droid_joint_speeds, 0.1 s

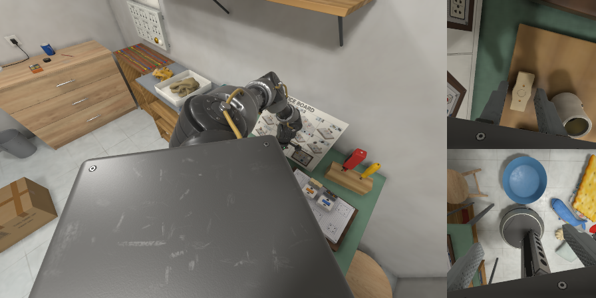R joints 167 61 -135 140 -83 40 -162, 310 -400 545, 0 0 -100, -64 -77 0, 110. L joints 63 52 -116 58 -40 8 -131, 453 572 34, 0 0 -100, -81 -58 0, 37. Torso joints 934. Base. Head 80 52. Camera 64 74 822, 11 60 -79, 98 -17 0

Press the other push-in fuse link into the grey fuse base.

[-0.01, 0.00, 0.00, -0.01, 0.00, -0.01, -0.01, 0.00, 0.00, -0.01, 0.00, -0.01, 0.00, 0.00, 0.00, 0.98, 0.000, 0.000, 0.000, 0.00, 0.00, 0.00]
